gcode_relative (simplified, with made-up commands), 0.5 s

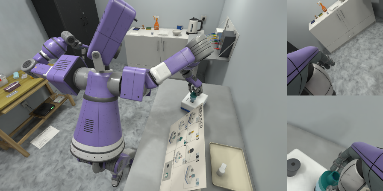R 385 -477 169, 2 -3 -100, -31 -95 3, 30, tips 15 25 124, 23 70 125, 6 70 125, -10 41 60. L 441 372 307, 0 0 -100, -100 0 0, 96, tips 15 12 123, 21 -106 124, 4 -106 125, -13 -107 122. Base. Camera -438 -383 814, 71 24 -66, 29 -96 -4

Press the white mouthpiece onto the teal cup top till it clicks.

T1 G91 G1 X-1.7 Y-3.1 Z22.2 A0.0 B0.0 C-0.5 S54.9
T1 M100 (thumb) -0.2 -13.7 1.0
T1 M100 (index) 0.0 13.5 0.0
T1 M100 (middle) 0.0 14.4 0.2
T1 M100 (ring) 0.0 0.6 3.0
